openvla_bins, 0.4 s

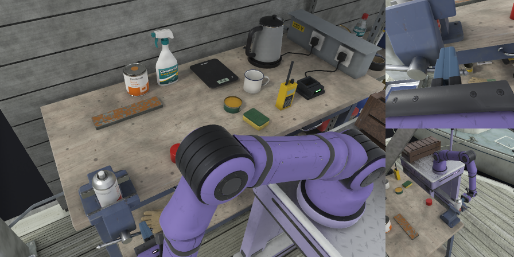R -139 285 823, -49 -62 61, 87 -34 36, 0. Camera 1737, 0 -71 -70

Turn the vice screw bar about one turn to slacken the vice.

108 167 150 128 128 128 1
